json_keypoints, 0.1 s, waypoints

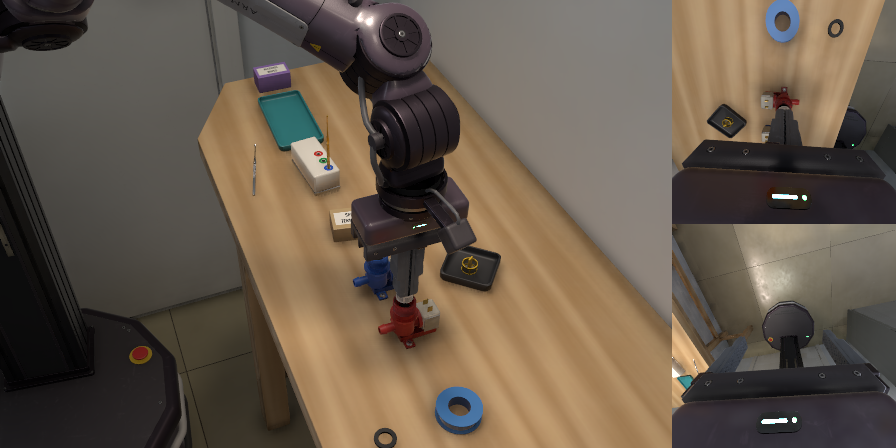R 376 13 282, 0 0 -100, 0 -100 0, 110. L 455 581 89, 0 0 -100, 11 -99 0, 1. Camera 997 386 709, -72 16 -68, 23 97 -2
{"right": {"points": [376.1, 13.2, 401.8, 375.8, 77.9, 281.7, 375.8, -52.1, 282.0]}, "left": {"points": [454.1, 580.5, 208.6, 455.8, 570.3, 88.6, 453.5, 591.1, 88.6]}}

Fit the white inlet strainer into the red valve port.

{"right": {"points": [375.6, 13.4, 401.7, 375.5, 78.2, 281.7, 375.5, -51.8, 281.8]}, "left": {"points": [454.1, 580.6, 202.6, 455.7, 570.7, 82.6, 453.5, 590.8, 82.6]}}
